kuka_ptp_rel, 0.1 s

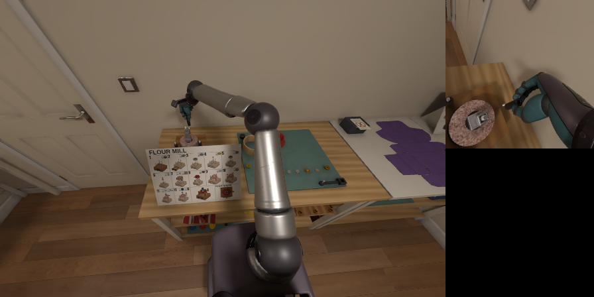R joints -2 57 46 53 -37 45 -1, 716 297 229, 0 0 -100, 79 61 0, 10, tips 15 33 124, 24 57 125, 7 59 125, -10 42 56, -22 42 51. Torso joints 727. Base. Camera 21 149 759, 65 -5 -76, -8 -100 0

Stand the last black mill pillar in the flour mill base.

PTP_REL {A1 -0.06, A2 0.04, A3 -0.08, A4 0.04, A5 0.01, A6 -0.10, A7 0.04}
GRIP(0.0)
